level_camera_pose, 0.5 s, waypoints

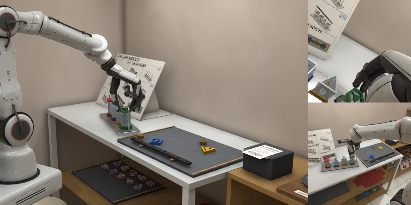R -116 441 1731, 0 100 -2, 93 1 37, 43, tips 21 31 177, 34 95 178, 9 96 178, -14 59 82, -31 58 75. Base. Camera 1350, 0 24 97, 100 0 0
R471610683500600498593501537043t500500500i500500500m500500500r500500500l500500500 B500500500

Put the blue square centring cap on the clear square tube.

R475601677500600498596501529069t500490500i500515500m500515500r500498507l501498504
